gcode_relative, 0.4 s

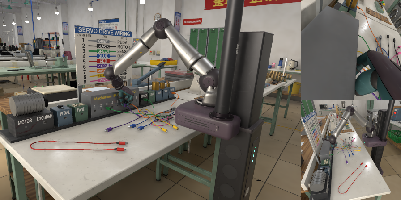R 578 63 60, 22 -6 -97, -20 -98 1, 9, tips 10 35 124, 23 59 125, 4 61 125, -10 43 56, -22 42 51. Base. Camera -344 893 403, 63 -74 -25, -75 -66 4

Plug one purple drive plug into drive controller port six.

G91 G1 X3.0 Y0.0 Z0.0 A0.0 B0.0 C0.0 S0.0
M100 (thumb) -2.1 -2.5 2.1
M100 (index) 0.6 2.7 1.2
M100 (middle) 0.0 2.8 2.0
